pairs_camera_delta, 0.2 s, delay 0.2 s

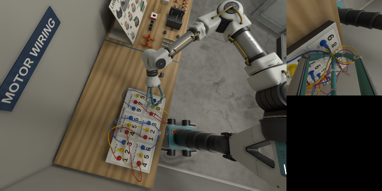R 67 59 781, 9 84 54, 27 50 -82, 10, tips 0 -20 199, 7 1 196, -7 1 197. Base. Camera 847, 12 -24 -96

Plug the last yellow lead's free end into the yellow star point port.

position x=+0 y=+1 z=+6 grip=+1 thumb thumb_x=+0 thumb_y=+0 thumb_z=+0 index index_x=-14 index_y=-1 index_z=-5 middle middle_x=+14 middle_y=-1 middle_z=-5 | base forward=+0 left=+0 turn_left=+0.0
